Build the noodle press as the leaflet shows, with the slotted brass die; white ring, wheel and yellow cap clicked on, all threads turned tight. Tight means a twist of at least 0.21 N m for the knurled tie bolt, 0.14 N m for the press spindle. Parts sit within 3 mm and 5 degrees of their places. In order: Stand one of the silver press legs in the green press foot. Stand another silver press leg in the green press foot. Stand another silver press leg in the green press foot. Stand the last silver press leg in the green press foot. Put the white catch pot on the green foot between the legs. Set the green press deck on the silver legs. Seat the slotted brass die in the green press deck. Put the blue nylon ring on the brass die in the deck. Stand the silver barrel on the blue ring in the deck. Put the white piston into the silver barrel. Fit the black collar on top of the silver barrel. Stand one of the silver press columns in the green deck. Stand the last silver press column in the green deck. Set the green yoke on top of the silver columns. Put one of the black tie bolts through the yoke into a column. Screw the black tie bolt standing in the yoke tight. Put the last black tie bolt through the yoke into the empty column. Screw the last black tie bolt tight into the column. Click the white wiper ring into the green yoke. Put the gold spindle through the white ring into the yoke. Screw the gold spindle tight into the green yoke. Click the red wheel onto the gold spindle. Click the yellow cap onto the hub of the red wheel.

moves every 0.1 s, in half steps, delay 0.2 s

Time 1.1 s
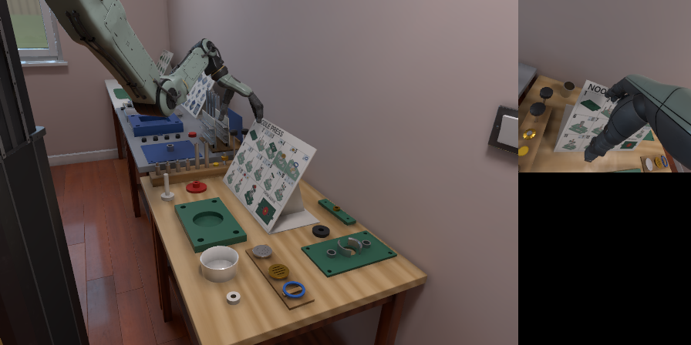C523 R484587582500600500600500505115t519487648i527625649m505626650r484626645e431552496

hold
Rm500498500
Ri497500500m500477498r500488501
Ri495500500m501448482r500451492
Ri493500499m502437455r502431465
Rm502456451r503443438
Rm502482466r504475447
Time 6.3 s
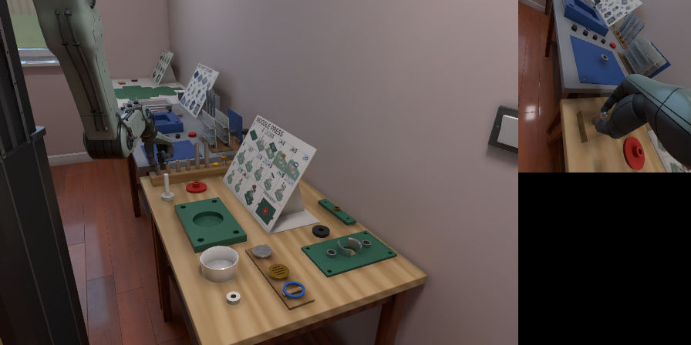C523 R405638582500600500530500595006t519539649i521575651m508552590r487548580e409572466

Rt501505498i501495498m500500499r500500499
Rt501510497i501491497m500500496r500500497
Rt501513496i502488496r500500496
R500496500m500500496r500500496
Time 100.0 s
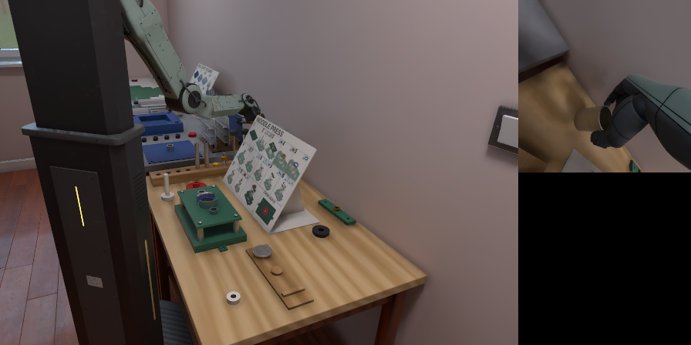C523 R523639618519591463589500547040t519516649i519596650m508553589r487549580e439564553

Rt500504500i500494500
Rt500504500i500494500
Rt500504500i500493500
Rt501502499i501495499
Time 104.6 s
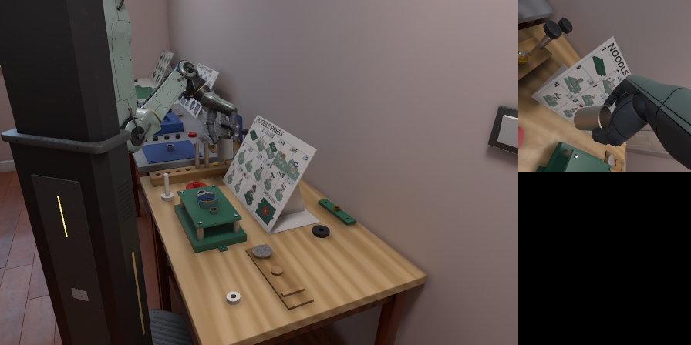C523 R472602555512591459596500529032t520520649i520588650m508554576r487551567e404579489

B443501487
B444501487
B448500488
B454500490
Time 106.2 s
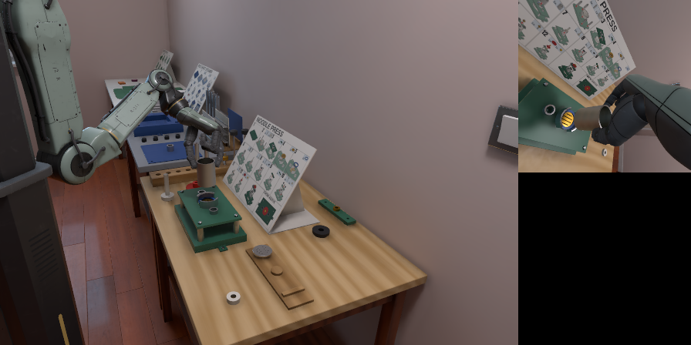C523 R463601504509591459598500521032t520520649i520588650m508554576r487551567e391579447

R499528504
R498538500500498500500t502517497i501485497
R498540500
R500528500
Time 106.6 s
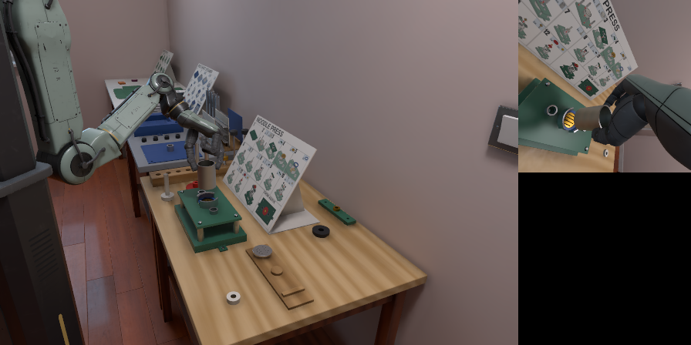C523 R463606505509591459598500521032t520520649i520588650m508554576r487551567e391579446

R500512502
R500504500
R500502500t500516497
hold
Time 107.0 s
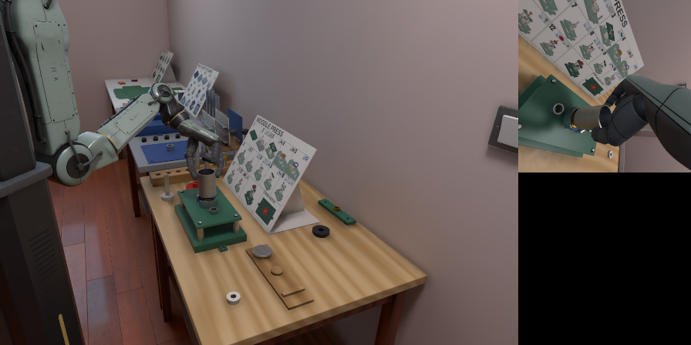C523 R463611505509591459598500522031t521521649i519588650m508554576r487551567e390578445

hold
hold
R502504498499500504500
R504508497499500508500
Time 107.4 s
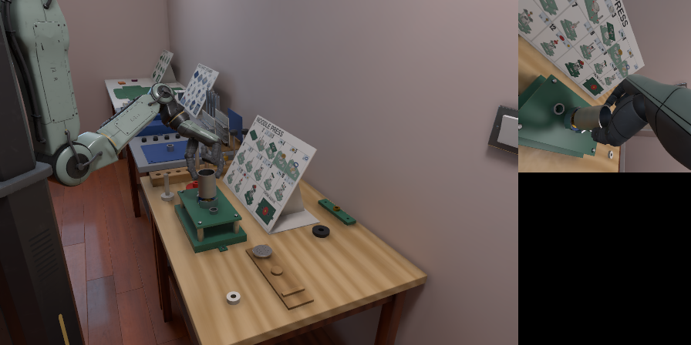C523 R463611505509591459598500522031t521521649i519588650m508554576r487551567e390578444

R504508497499500506500
R502508500
R500510500
R498510500t499516498
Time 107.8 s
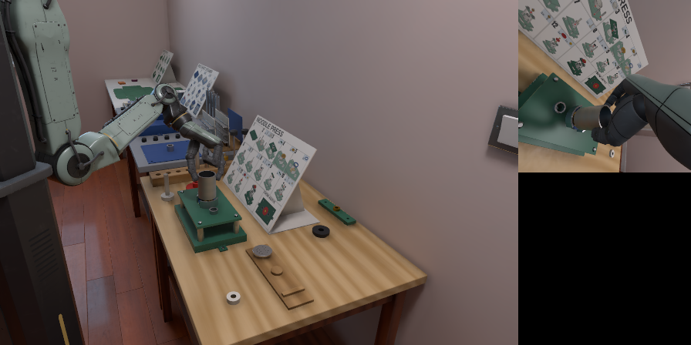C523 R463613505505591458597504522031t521521649i519588650m508554576r487551567e391579445

R500510500
R500510500
R500512500
R500508500
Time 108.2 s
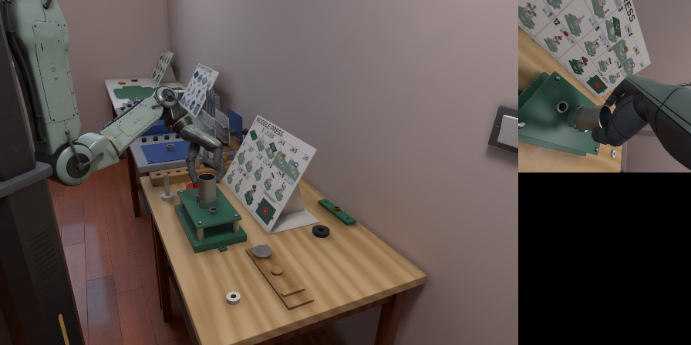C523 R463615505506591458597504522031t520520649i519588650m508554576r487551567e390579445

hold
hold
R500502500t500508499i501492499
R500502500500498500500t499500500i500499500
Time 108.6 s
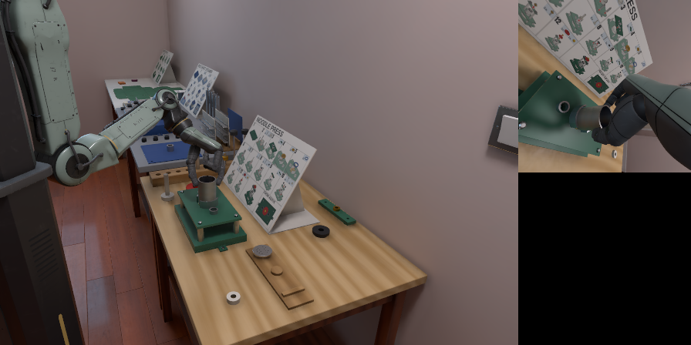C523 R463617505506591458597504522031t520520649i519588650m508554576r487551567e390578445

R500498500t500499500i500501500
R500494500
R500480500502500502500t501500500i500501500
R498464502504500501500t500499500i500501500
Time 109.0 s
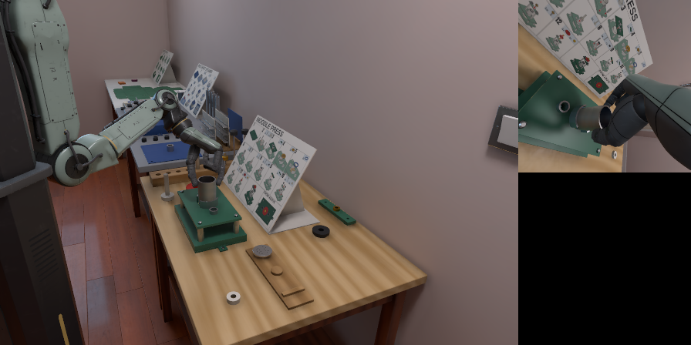C523 R463617505506591458597504523034t519518649i519590650m508554576r487551567e390578444

R487450510506496501500t500495500i500505500m500500501r500500501
R473446524510490503500i500507500m500499506r500498506
R455468542514488502500t500497500m500498509
R439494559517488504500m500498509r500499506
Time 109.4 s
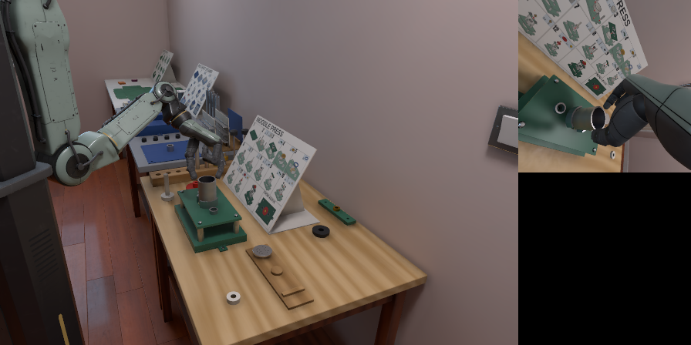C523 R461608507506592462597504525039t519516649i519593650m508554576r487551568e390578445

R432514568517486506500m500500507r500499507
R431524570517486506500t500501500r500499506
R429528570517486506500m500501503
R429530570519486508500
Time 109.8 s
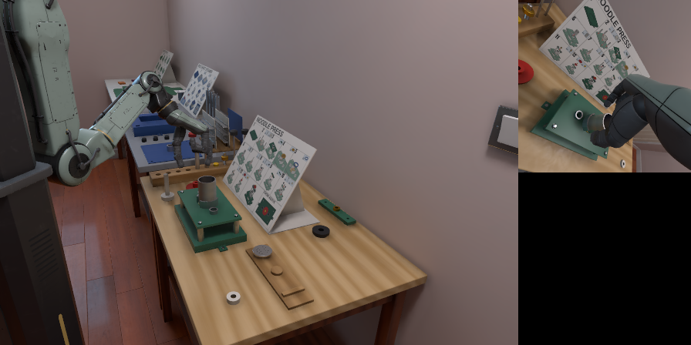C523 R448607520508596474593502535042t520514649i519597650m508552587r487549577e390578444

R429530570519486510500r500500501
R428530568519484510500
R432532566519484510500
R440536561517486510500
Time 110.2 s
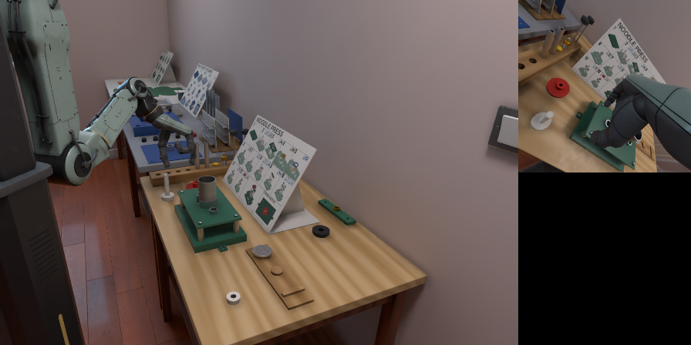C523 R433613537505599488589501546041t520515649i519597650m508553590r487548580e391578444

R459540542513490506500
R477540523509494505500
R489530510
R498516502
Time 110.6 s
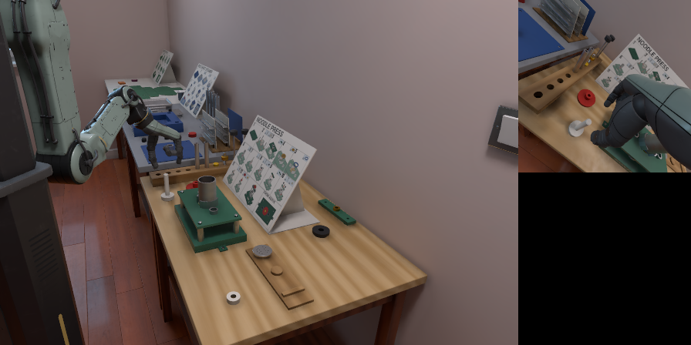C523 R422621548501600498584500554041t520515649i519597650m508553590r487548580e391578444

R500506500
hold
hold
R500506498t500503500i501496500
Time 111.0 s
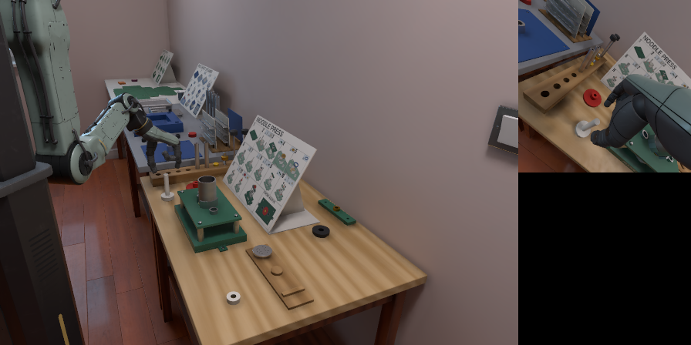C523 R421624549500600500584500554041t520515649i519597650m508553590r487548580e391578444

R501510496t500507500i501493500
R501512496t500510500i500490500
R500510498t500511500i500490500
R500510500t500510500i501490500
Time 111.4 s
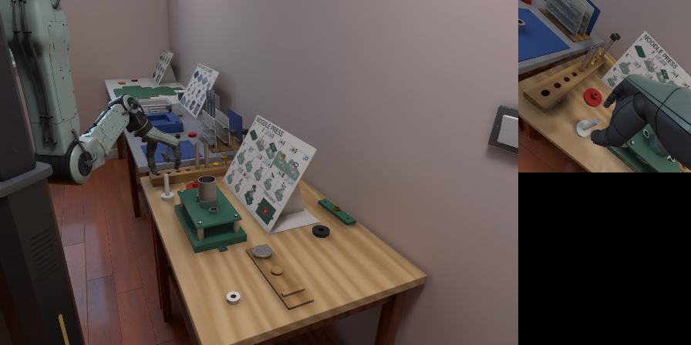C523 R421626548500600500584500554034t520519649i520592650m508553590r487548580e391578443

R500512500502500500500t500502499i500496499r500500499
R500512500t500499500i500499500r499500500
R500510500t500501500i500499500r500500501
R500510500t500504500r500500501
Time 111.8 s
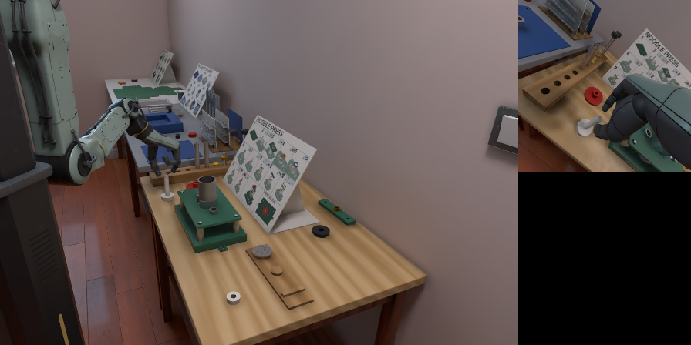C523 R421629548500600500584500554020t520528648i520582649m508553590r487548579e391578442

R500512500i500497500r501500500
R500512500t501508498i501492498m500500497r500500497
R500510500t500501500i499500500m499500500r500500499
R500506500t500505499i500497499m500500499r500500499
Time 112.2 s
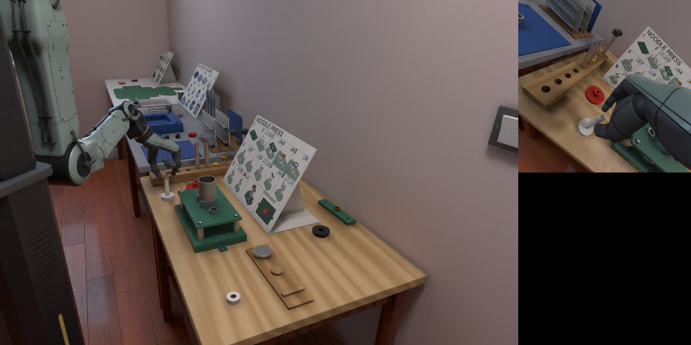C523 R421631548500600500584500554016t520531648i520580650m508553589r487548580e391578442

Rt499497501i499504501m500500502r500500501
Rm500500501r500500501
hold
Rt500501500i500500501
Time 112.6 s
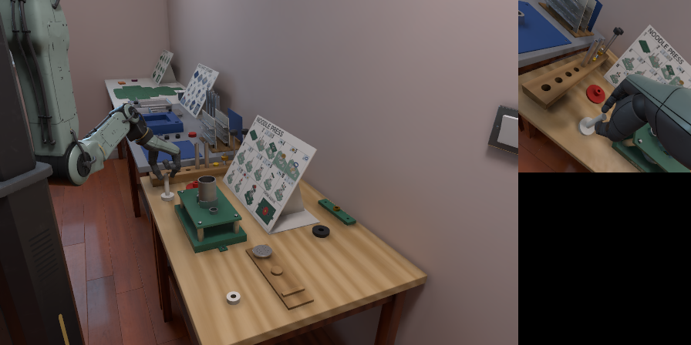C523 R421632548500600500584500554013t520534648i520579649m508553589r487548579e391578442

Rt500505500i500496500
Ri501495500
Rt500504500i501494500
Rt500504500i501495500
Rt500504500i500495500
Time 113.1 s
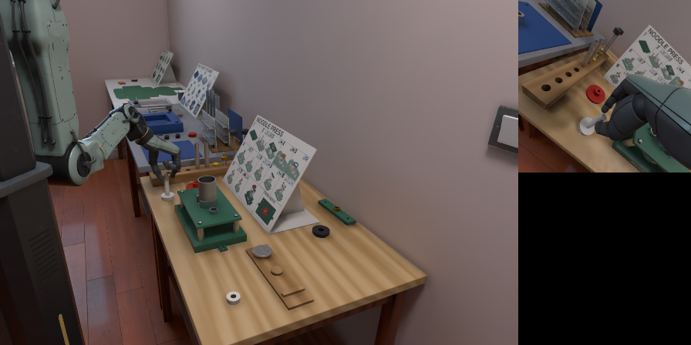C523 R421632548500600500584500554009t520536649i521577650m508553589r487548579e391578442

Rt500504500i500495500
Rt500504500i501495500
Rt500502499i500497499
Rt501506498i501494498m500500498r500500498
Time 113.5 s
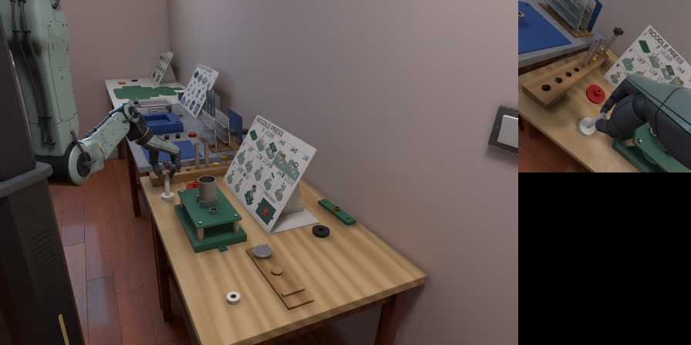C523 R421632548500600501584500554004t520539649i521572651m508553589r487548579e391578442

Rt501511496i502490496m500500496r500500496
Ri502490496
R500496500t501512497i502489497m500500496r500500496
R500480500500498502500t501511497i501489497m500500496r500500497
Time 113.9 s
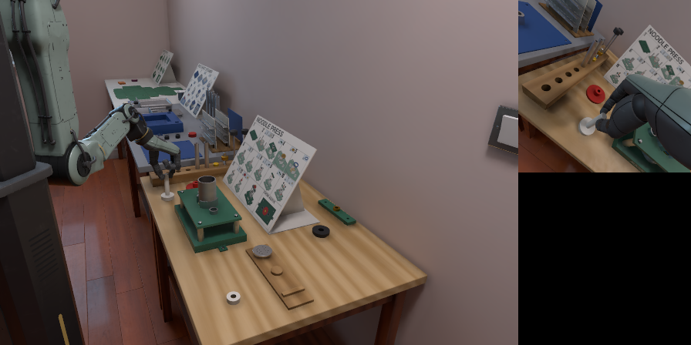C523 R421632548500600500584500554002t520541648i522570650m508553587r487548577e391578442

R500456500500496500500m500500496r500500497
R503430496500488500500m500500496r500501497
R507410493500480500500
R516400484498476500500m500500496r500501497
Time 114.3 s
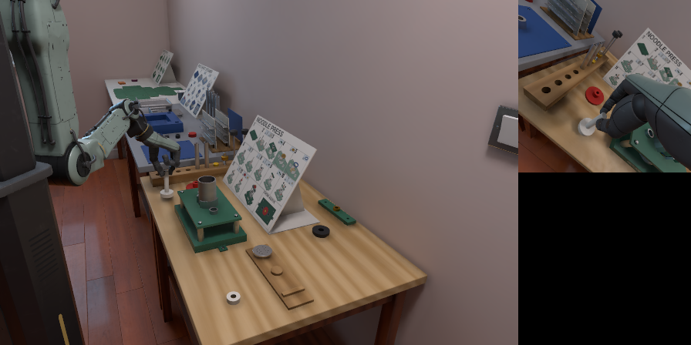C523 R421625548500600501583499556002t520541648i521570650m508553582r487548573e391578441

R527402472498476500500
R543416458500476500500m500501497r500501498
R553432446500476500500
R555452444498478500500r500502498
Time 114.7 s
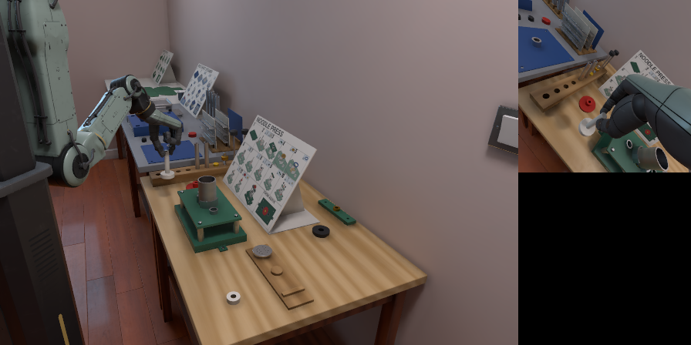C523 R425604544500600501571499570002t520541648i521570650m508553577r487550569e390578440

R555466446498480500500
R553474446498482500500
R551476447500482498500
R552476449500482498500
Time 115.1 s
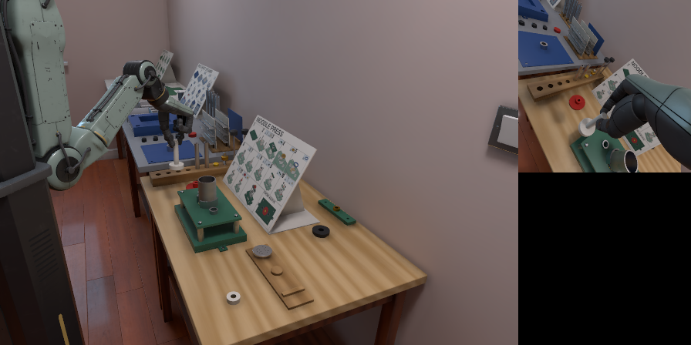C523 R436595533499600501560500580002t520541648i521570650m508554576r487552567e387578438

R552476449498482500500
R552474449498482500500
R552476449498484498500
R555480446498484498500
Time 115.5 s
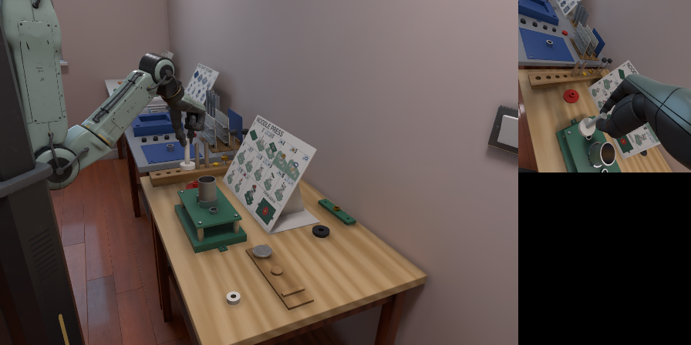C523 R449589519500600501546499589002t520541648i521570650m508554576r487552567e386578443

R559486442498482500500
R548500453498484500500
R529522472498488500500
R513528488
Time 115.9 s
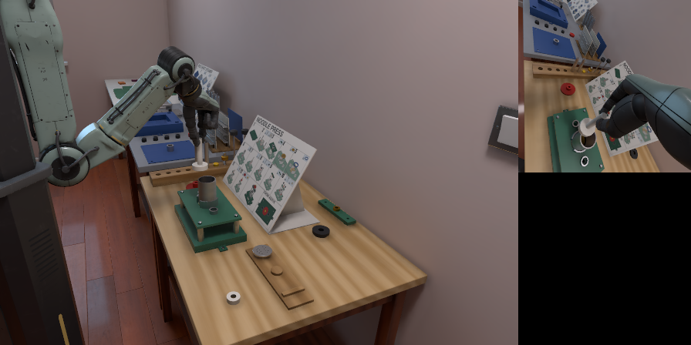C523 R461585507500600501534499594002t519541648i521570650m508554576r487552567e392579447

R504518497498498500500
R500508500
hold
hold
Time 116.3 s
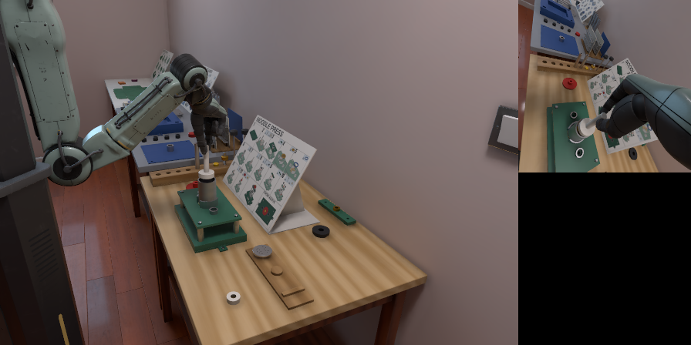C523 R463589504500600500529500596002t519541648i521570650m508554576r487552567e392579447

hold
R498502500
R498504500504500499500
R500508498508500499500
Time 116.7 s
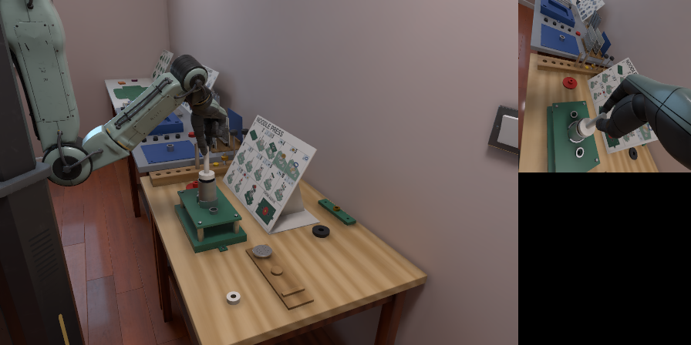C523 R463590504500600500530500596002t519541648i521570650m508554576r487552567e392579447

R499516496
R500520498
R500524500
R500530500
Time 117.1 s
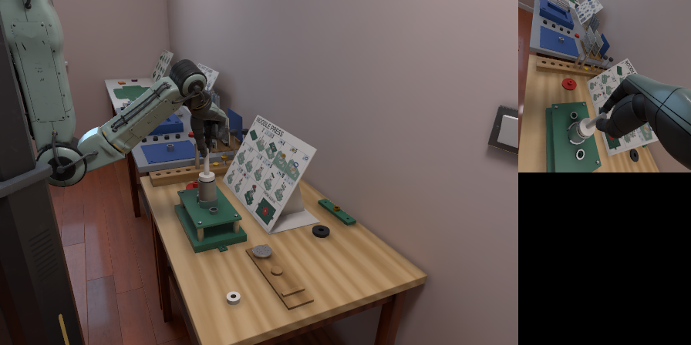C523 R463592504500600504530496595002t519541648i521570650m508554576r487552567e388578446

R500544500
R500554500
R498554500
R498546500
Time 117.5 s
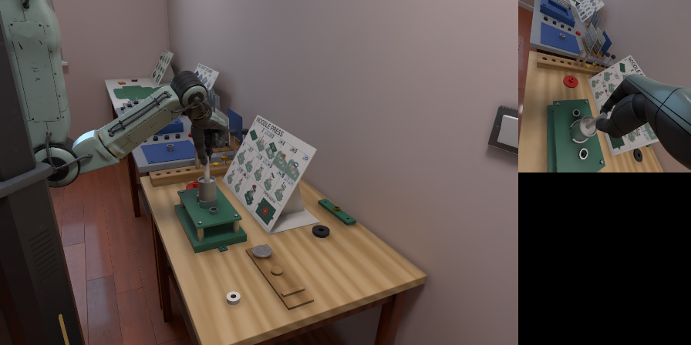C523 R463601504500600503530497595002t519541648i521570650m508554576r487552567e384578444

R500534500
R500520500
R500508500
hold
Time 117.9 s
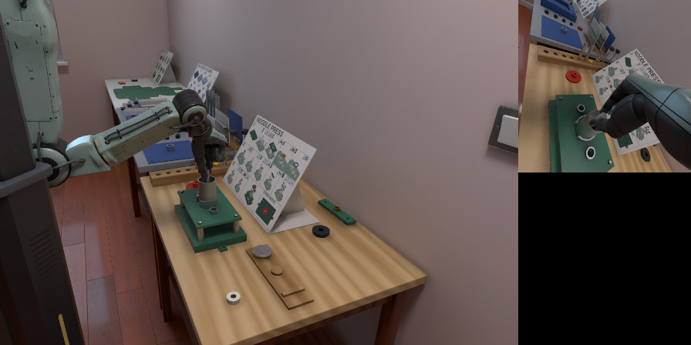C523 R463610504500600504530497595002t519541648i521570650m508554576r487552567e381578443

hold
Rt501505499i501494498
R500500500500498500500t501500500i500499500
R500500500500500500500t500499500i500501500
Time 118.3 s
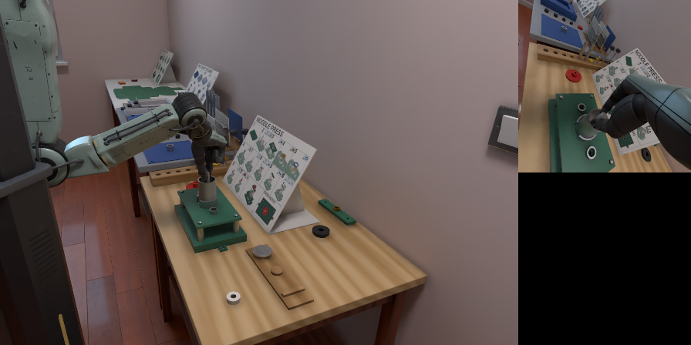C523 R463610504501600504530496595002t519541648i521570650m508554576r487552567e381578443

R500496500
R500480500500502500500t500500499i500501500
R502460500500504500500t500499500i500501500
R512436496500510500500t500495500i499505500m500500501r500500501
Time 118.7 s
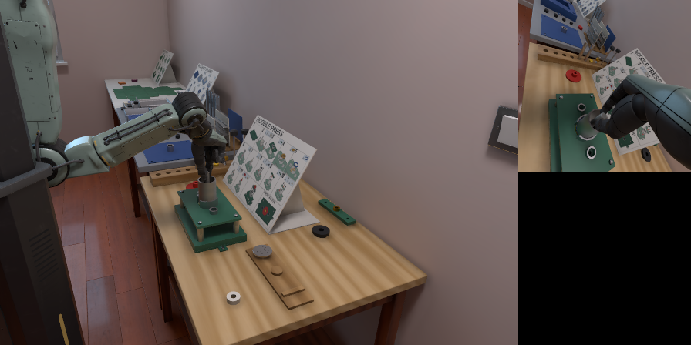C523 R463608504501600504530496595005t520539648i521572650m508554576r487552567e382578443

R525418491498518500500t500491500i499509499m500501504r500498506
R548420481498520500500t500489500i498511499m500499508
R567430475498520500500t500489500i499511500m500499505r500499506
R583450469498522502500t500489500i499511500m500497506r500499506
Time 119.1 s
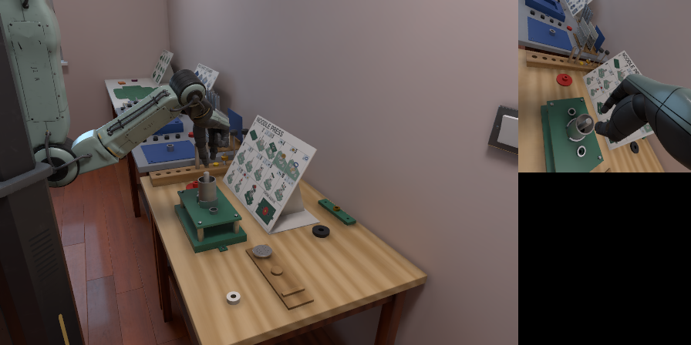C523 R469592502501600503541496591018t519531648i520580650m508554581r487550572e390579446

R592466465498522502500t500489500i500511500m500498505r500499506
R598480467498520500500t500489500i500511500m500500505r500499504
R601488470498520498500
R601496474498522498500t500497500
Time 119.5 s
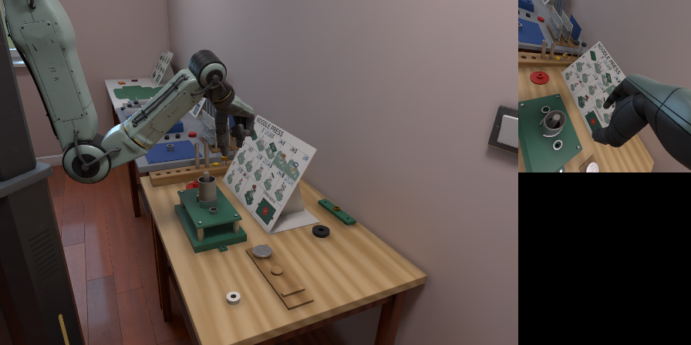C523 R488584494500600502555498584037t519517648i520595650m508551588r487549579e407577450

R603502482498522498500m500500501
R604506490500522498500
R605510498500522498500
R604516506498522498500
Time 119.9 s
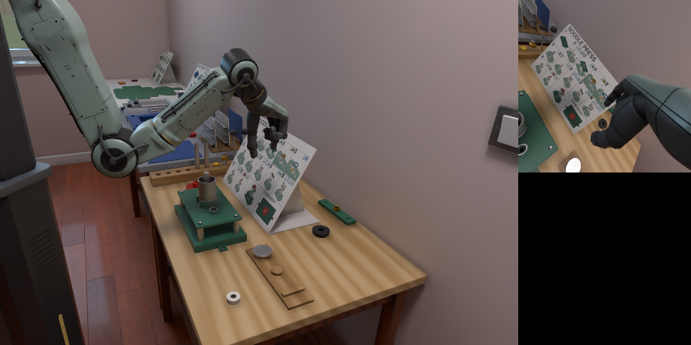C523 R511584490500600502568499573043t519514648i520598650m508552589r487549579e423574452

R603524512498522498500
R597538515500520498500
R587552517499520496500
R573568514499522496500
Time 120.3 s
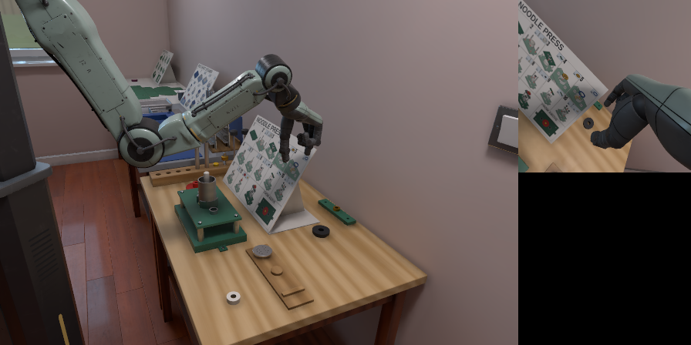C523 R534589491499600501579500562042t519514648i520598650m508552590r487549579e437568455

R558582512499522496500
R544594510499522496500
R534602510499520496500
R523606507499518496500
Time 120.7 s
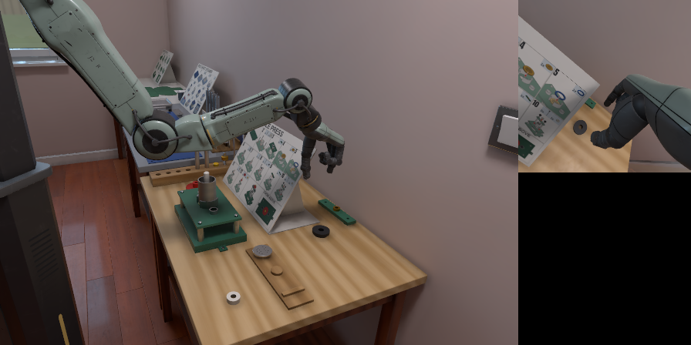C523 R548606494499600500588501548042t519514648i520599650m508552590r487549579e441565457

R515608504500514498500
R506608503
R502604502499502496500
R498588502
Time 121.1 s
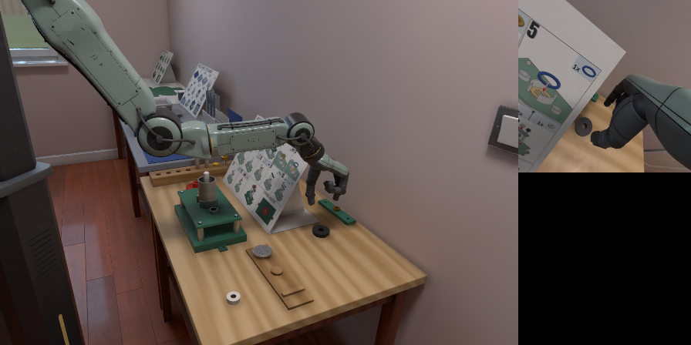C523 R552629494498600500592501539042t519514648i520599650m508552590r487549579e444563459

R496570503
R496544503
R496520501
R498506500
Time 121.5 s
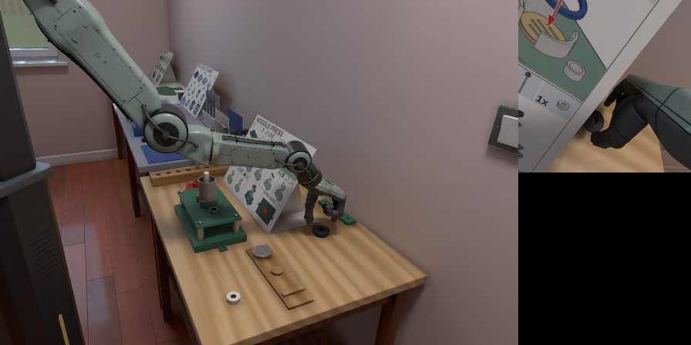C523 R552645494499600500592500538042t519514648i520599650m508552590r487549579e446562460

hold
hold
R501512504
R503526504
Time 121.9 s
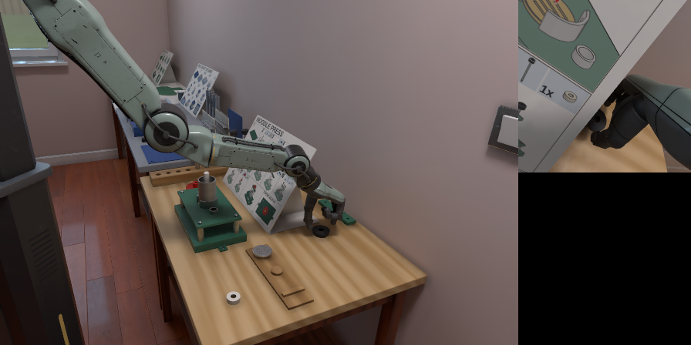C523 R552645494500600500592500538042t519514648i520599650m508552590r487549579e446562460

R502530502
R500526500
R500514500
hold
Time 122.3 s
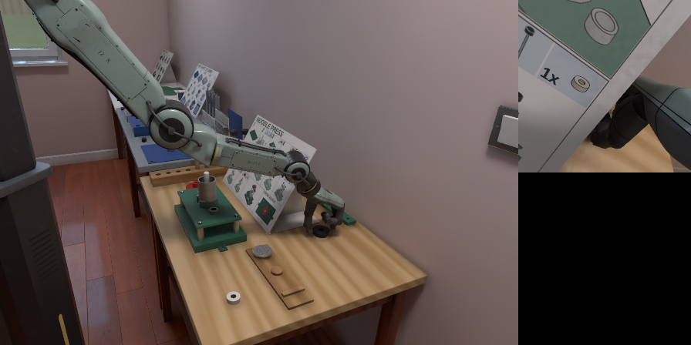C523 R553651495500600500592500538042t519514648i520599650m508552590r487549579e450559461

hold
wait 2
Rt500504500i500496500
Rt500506500i500495500
Ri500495500
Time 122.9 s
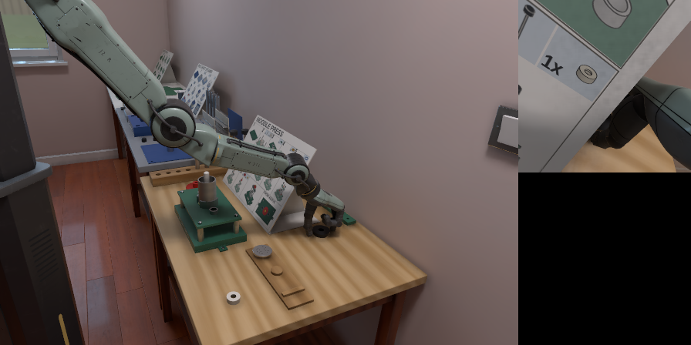C523 R553652495500600500592500538042t519514648i520598650m508552590r487549579e450559461

Rt500504500i500495500
Rt500504500i500495500
Ri500495500
Rt500499500i500499500
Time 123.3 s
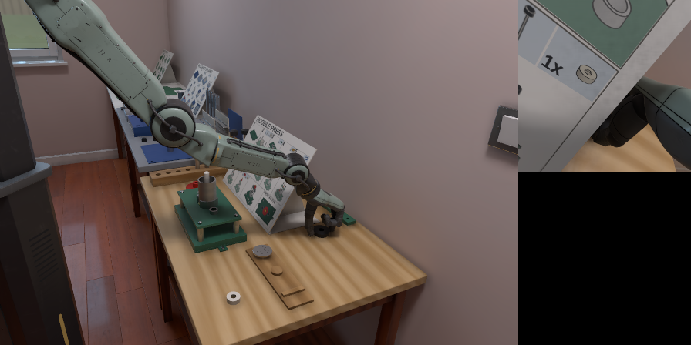C523 R553652495500600500592500538033t519520648i519592650m508552590r487549579e450559461

Rt501503500i501495500m500500499
Rt501509499i501491499m500500496r500500497
Rt501513498i502488498
R500492500m500500496r500500496
R500474500t500513498i501487498m500500496r500500497
R500448500t501513498m500500496r500500497
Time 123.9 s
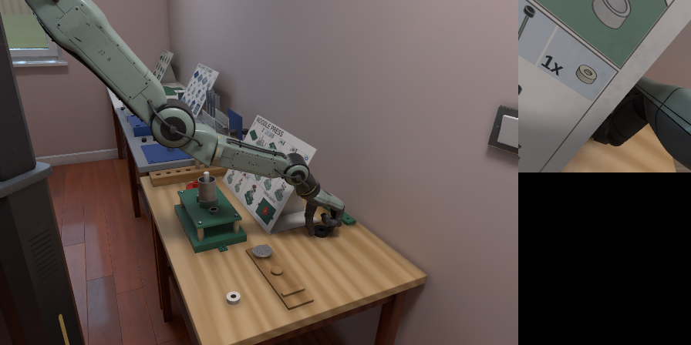C523 R553651495500600500592500538030t519522648i520589650m508552586r487549577e450559461

R498426500m500500496r500500497
R496414501m500500496r500501497
R492404499m500500496r500501497
R488400500
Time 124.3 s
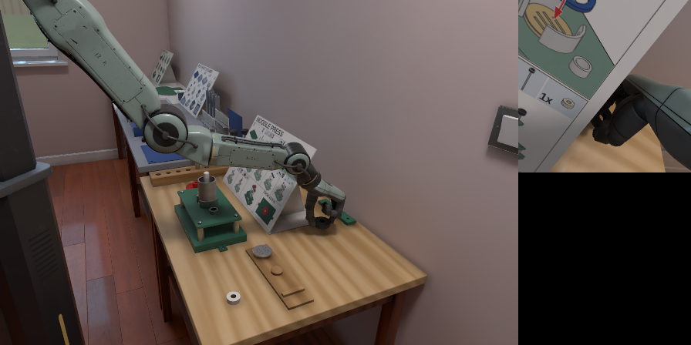C523 R552639495501600500592499538029t519522648i519589650m508552581r487549572e443564459

R482398498m500501498r500501497
R475398495498496502500
R465402495498488502500
R457408494500482502500m500501499r499501499
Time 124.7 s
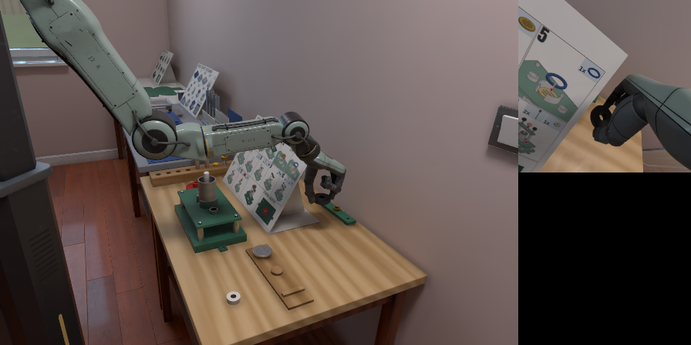C523 R549617494501600500592499539030t519522648i519589650m508553577r487550569e438567458

R446414491500476502500
R436424486500474502500
R423434484500472502500
R414446487499472504500
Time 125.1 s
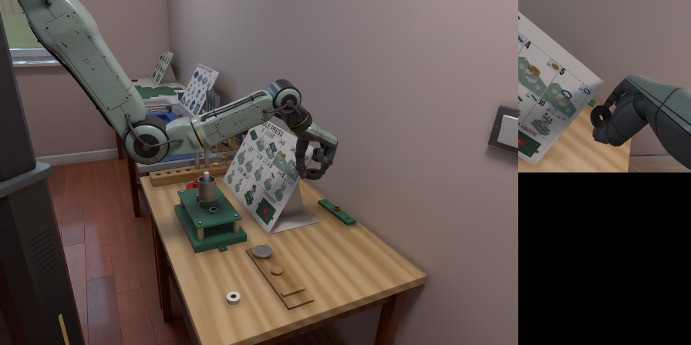C523 R538597493502600500586499552030t519522648i519589650m508554576r486551568e433569456

R410452490499472504500
R408456492501472504500
R405462499501472504500
R404466505500472502500
